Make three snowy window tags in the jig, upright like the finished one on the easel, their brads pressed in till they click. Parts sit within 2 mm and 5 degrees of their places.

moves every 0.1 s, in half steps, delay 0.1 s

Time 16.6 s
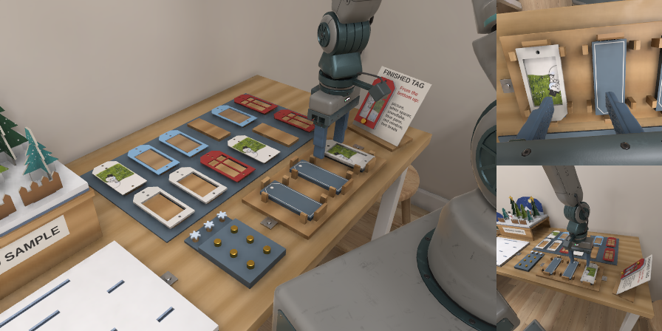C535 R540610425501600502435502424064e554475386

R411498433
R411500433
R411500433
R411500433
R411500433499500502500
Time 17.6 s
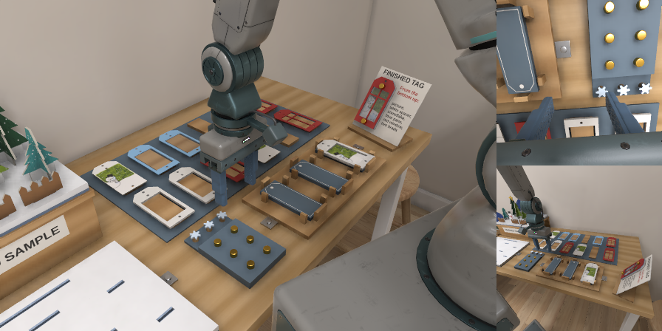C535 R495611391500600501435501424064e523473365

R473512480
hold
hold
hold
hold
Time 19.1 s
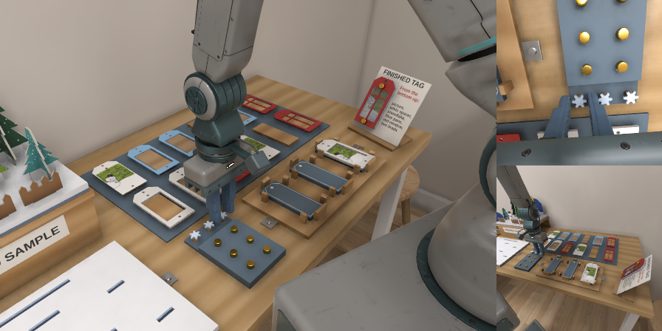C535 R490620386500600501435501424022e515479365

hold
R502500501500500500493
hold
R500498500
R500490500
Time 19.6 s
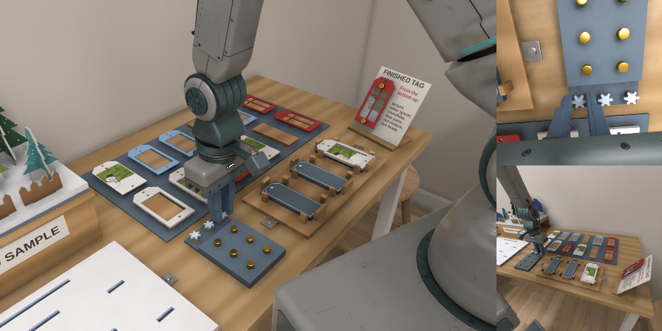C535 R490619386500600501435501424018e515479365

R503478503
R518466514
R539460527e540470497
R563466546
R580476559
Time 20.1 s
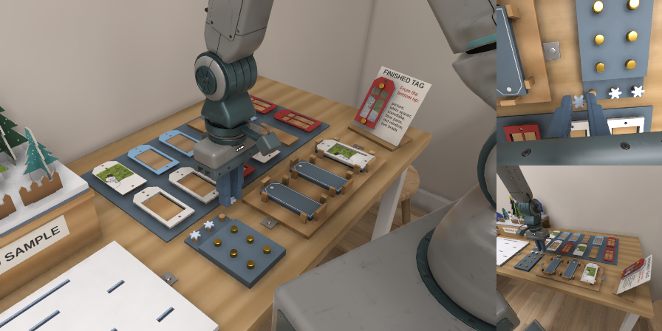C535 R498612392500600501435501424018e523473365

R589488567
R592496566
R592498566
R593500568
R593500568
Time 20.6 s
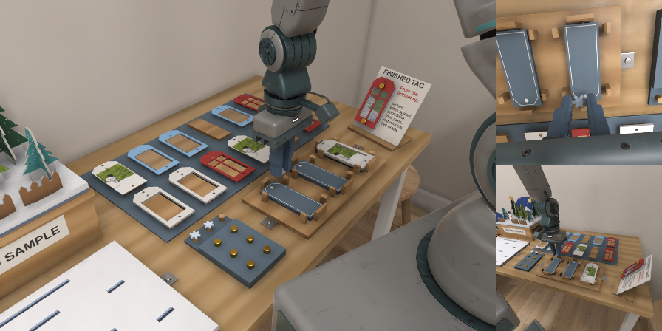C535 R522610410500600501435501424018e540472377

R591500568499500502500
R591502568
R592504566
R583508560
R573510554
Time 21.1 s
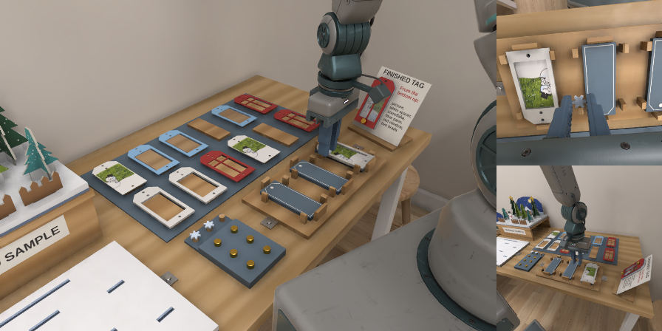C535 R544610426499600501435500424018e554474385

R554514542
R536514528
R517510511
hold
hold
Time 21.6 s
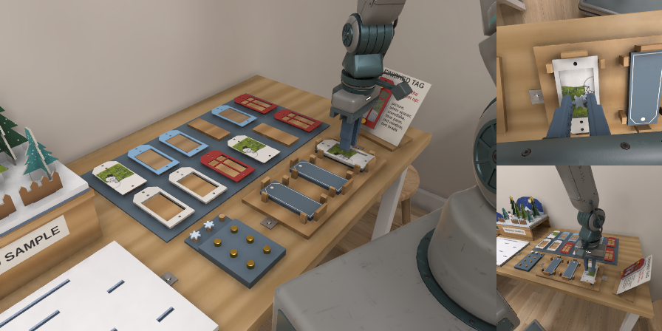C535 R554613434500600501435500424018e562478391

hold
R499510502
R501518503
R502522501
R501518498
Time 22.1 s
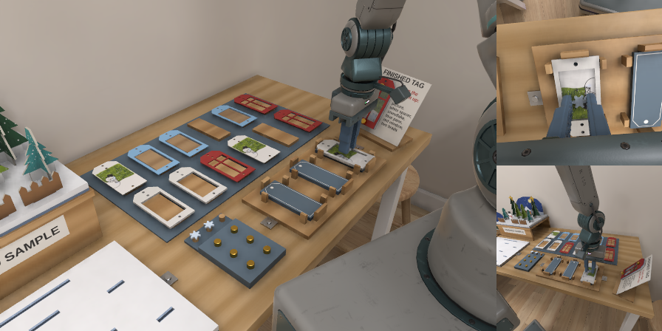C535 R554616434500600501435500424018e562479393

R501514498
R500510500
hold
hold
hold
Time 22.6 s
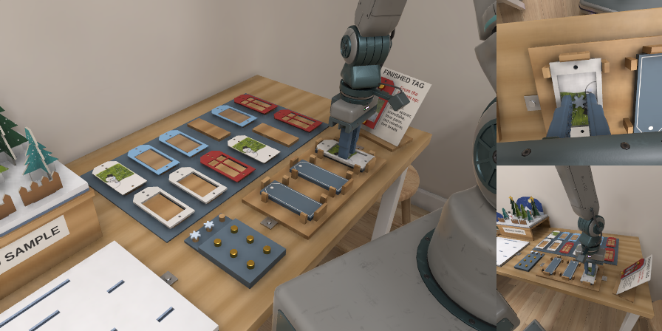C535 R554619434500600501435500424018e562481395

R500500500501500498505
hold
hold
hold
R500494500
R500484500
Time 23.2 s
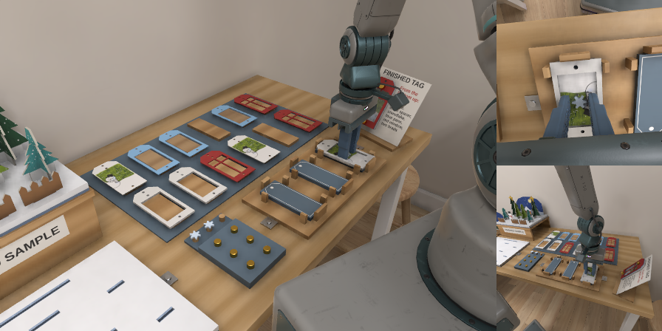C535 R554619434500600501435501424023e561481395

R489472506
R471464523
R446466541
R427476557
R415488565
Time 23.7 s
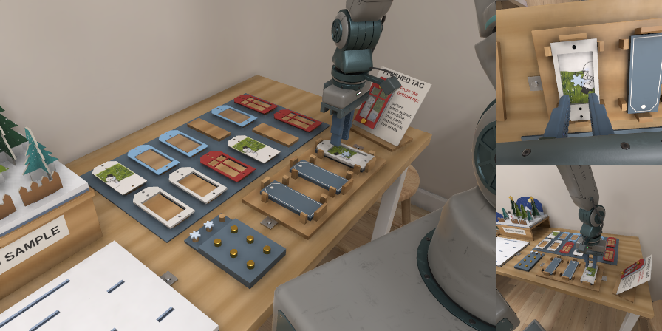C535 R549611438500600501435501424023e558479392

R412496567
R412500567
R412502567
R411502569
R411502569
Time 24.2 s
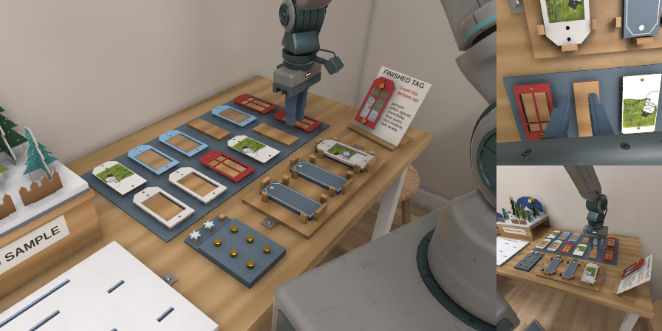C535 R526610456501600501435501424023e546488397

R412502567
R412502567
R415508565
R422514559
R437518548
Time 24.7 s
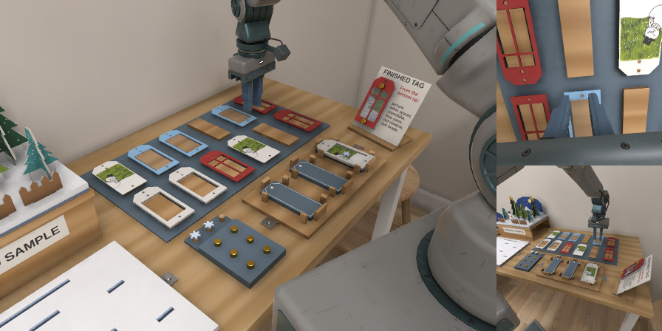C535 R503611473501600501435501424023e534507405

R458518535
R476516521
hold
hold
R500498500
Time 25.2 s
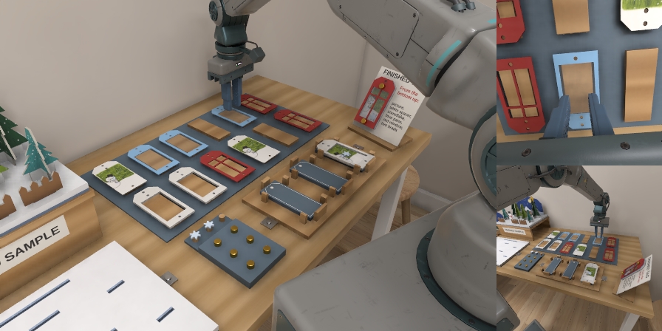C535 R492615481500600501435501424023e529522408

hold
R500502500501500503540
R500504500501500503540
R502508501500498500540
R500512500500498500513
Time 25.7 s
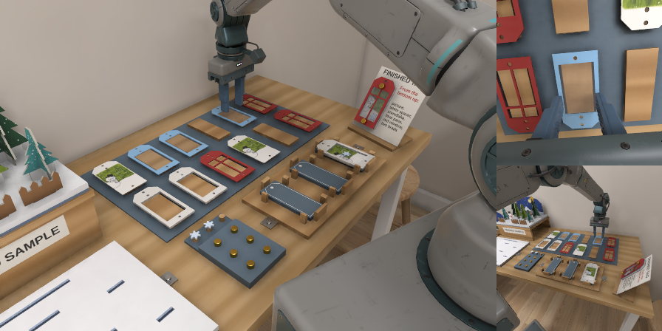C535 R492615481499600501435501424063e529522409

R500516500500500500500
R501518498
R500518500
R500516500
R502510501
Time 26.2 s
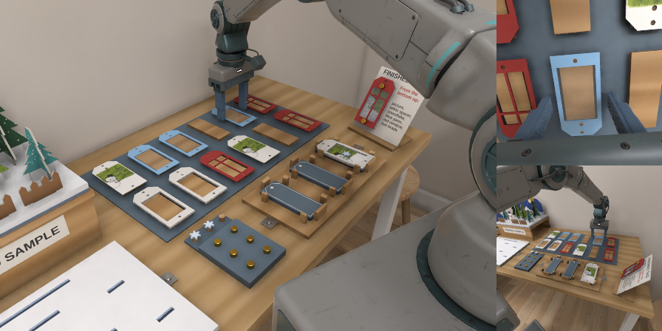C535 R492619481499600501435500424068e529524409

hold
R500500500
hold
hold
R500500500500500500486
hold
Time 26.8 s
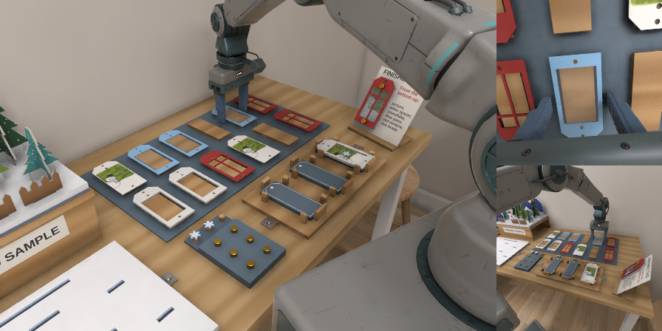C535 R492620481499600501435501424066e529525409

hold
hold
R500494500500500500497
R500484500
R509470493
R525458482
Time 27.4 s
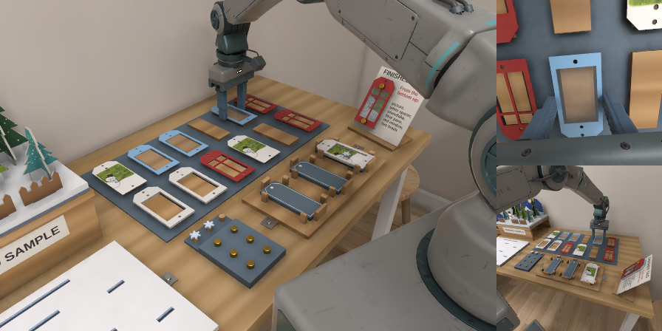C535 R493617480499600501435501424056e529522409

R547456465
R569466448
R582478437
R588488433
R588496433
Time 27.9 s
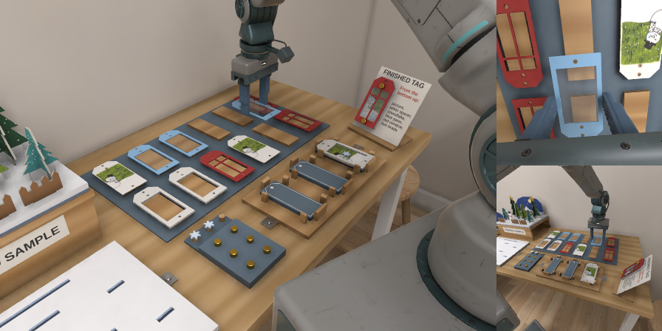C535 R508610469499600502435501424056e537503404

R588500433
R588500433
R588498433
R588500433
R588500433
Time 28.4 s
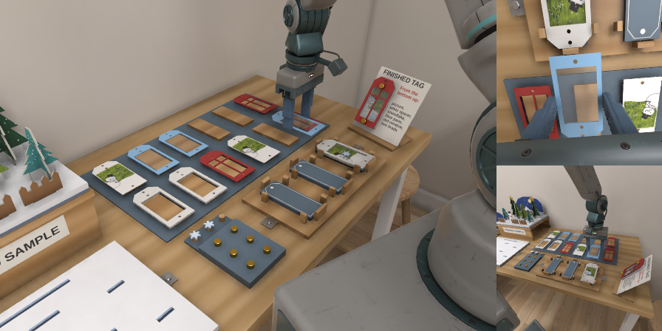C535 R531610451499600502435501424056e549486396

R583502435
R576506441
R563510452
R544512466
R525508480
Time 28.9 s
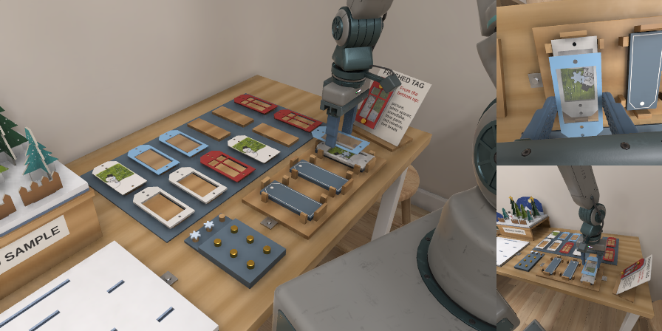C535 R552612436499600502435501424056e561478391

R509504493
hold
R500500500
hold
R500504500
R500514500
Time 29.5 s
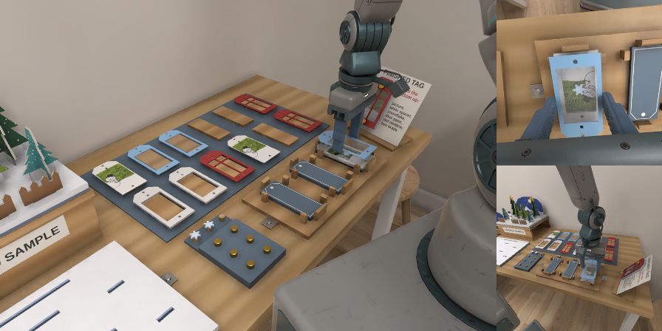C535 R553612435500600501435501424056e562478391

R500522500
R500520500
R500516500
R500512500
hold
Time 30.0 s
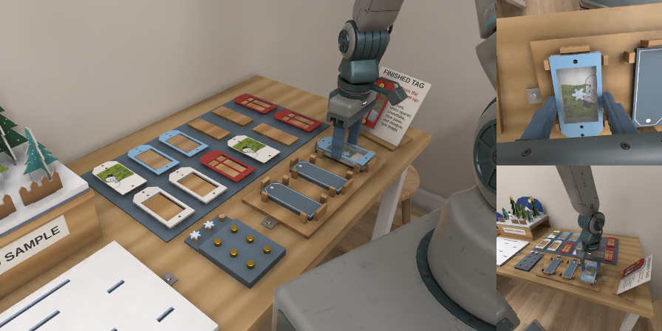C535 R553617435500600501435501424056e561481394

R500502500
hold
hold
R500500500500500500512
hold
hold
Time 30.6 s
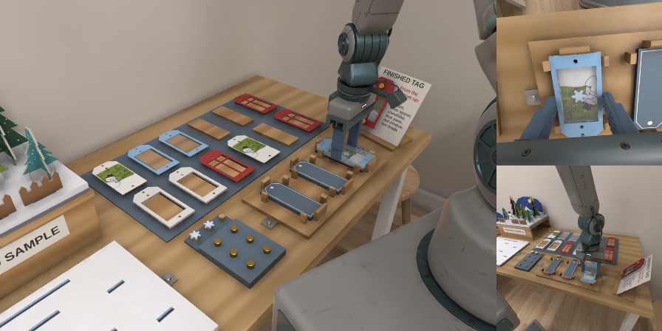C535 R553618435500600501435501424068e561481394

hold
R500494500
R500484500
R494474508
R485470526
R473472550
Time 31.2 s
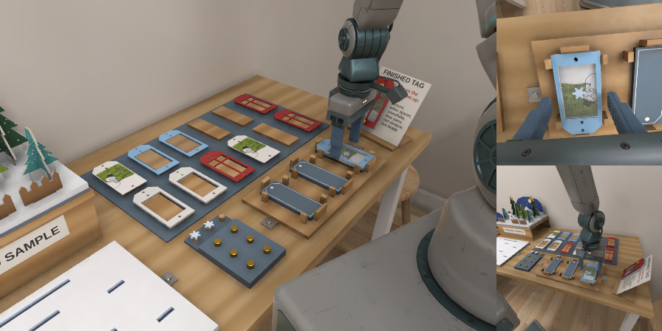C535 R553615435500600501435501424068e561479393

R464480567e475516514
R459488578
R457496584
R457502584
R457504584
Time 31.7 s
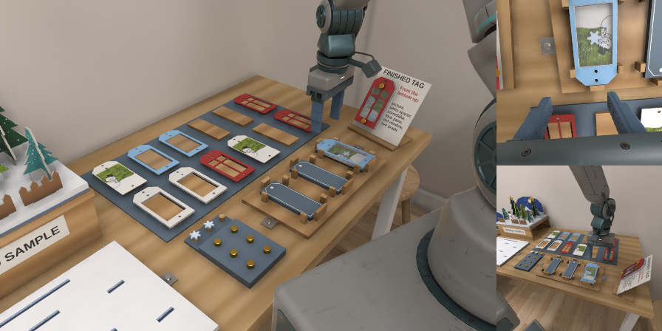C535 R544610453500600501435501424068e556484397

R457508578
R462514571
R470518557
R480518539
R486514523
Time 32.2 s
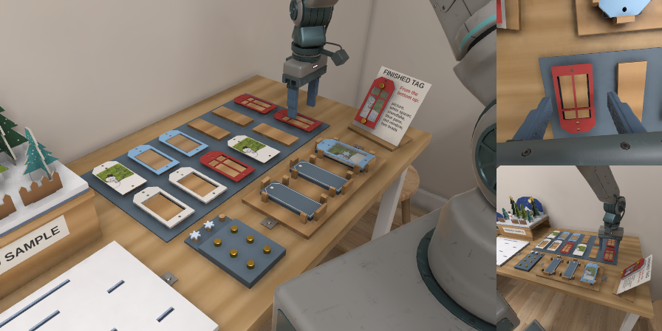C535 R533612472500600501435500424068e551498406

hold
hold
hold
hold
hold
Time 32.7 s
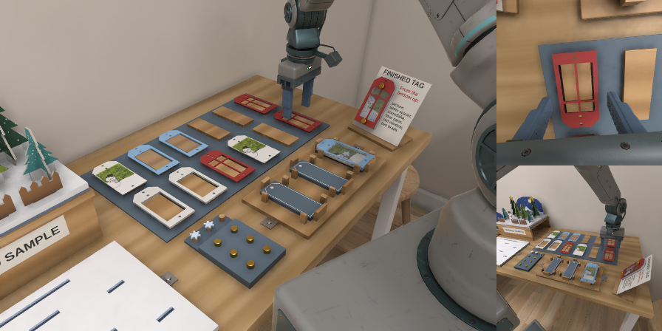C535 R532614475500600501435501424068e550501407

R502514501
R502528501
R502532501
R501526503
hold
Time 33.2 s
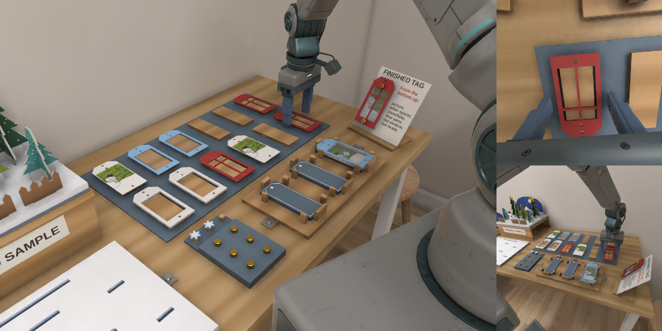C535 R532619475500600501435501424068e550504409

R500506500
hold
hold
R500498500498500499486
hold
R500500500500500500500
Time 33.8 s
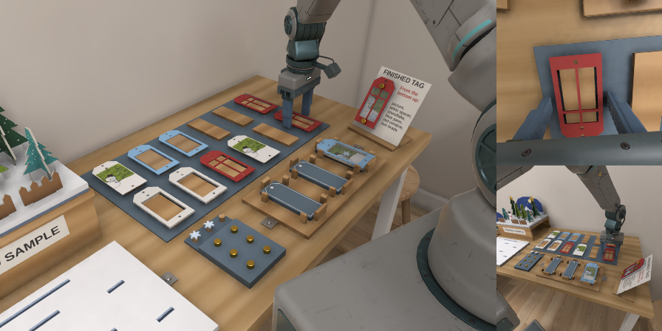C535 R532620475500600501435500424056e549506410

hold
R501498498500500500497
R500490500
R501478498
R508466486
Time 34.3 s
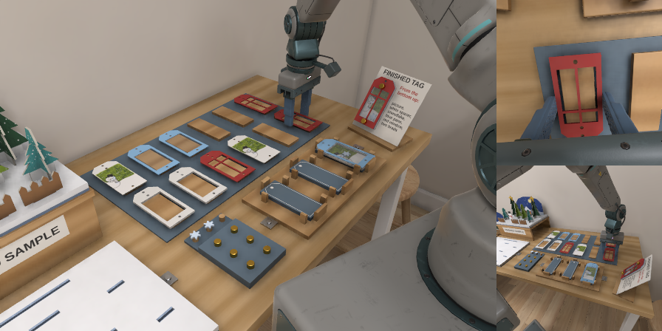C535 R532619475500600501435500424056e550504409

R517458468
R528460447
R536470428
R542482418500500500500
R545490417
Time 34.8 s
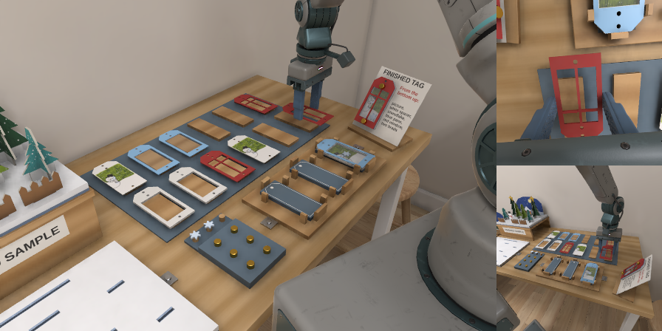C535 R537611465500600501435501424056e553492402

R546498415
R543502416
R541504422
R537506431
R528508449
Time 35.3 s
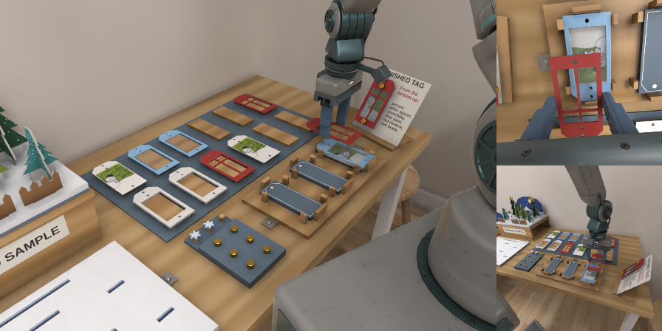C535 R549610443500600502435501424056e559480393

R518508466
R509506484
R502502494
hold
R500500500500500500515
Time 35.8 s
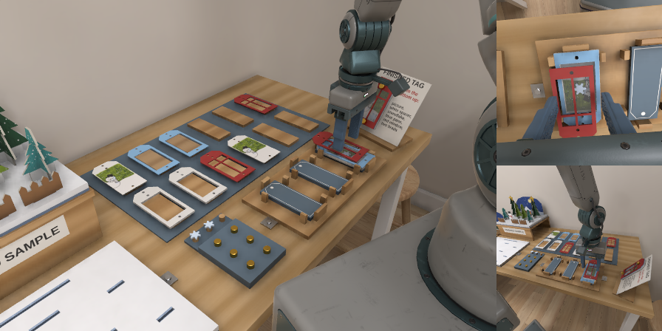C535 R553612435500600501435501424054e561478391

R496504509504500502500
R492508518506500502500
R489512521507500503500
R491516518
R494516510504500500500
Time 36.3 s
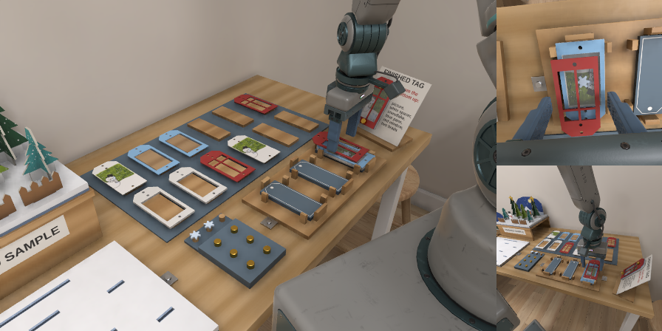C535 R552614438498600505435503424069e561479392

R498516506
R500510500
hold
hold
hold
R500500500500500500486
